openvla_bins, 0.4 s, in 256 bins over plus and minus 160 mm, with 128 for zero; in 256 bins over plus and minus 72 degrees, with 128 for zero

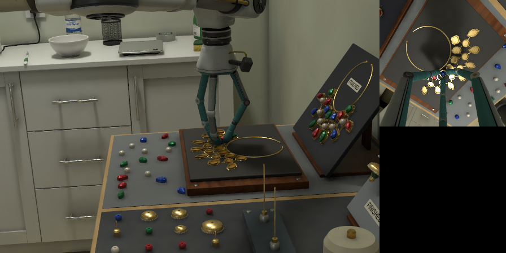R 63 24 1322, 5 95 32, -98 11 -19, 16, tips 0 -14 200, 13 7 199, -12 8 200. Base. Camera 489, -4 -95 -32

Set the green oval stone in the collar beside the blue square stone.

98 116 121 128 128 128 31 128 127 128 129 129 128 127 129 128 128 128 128
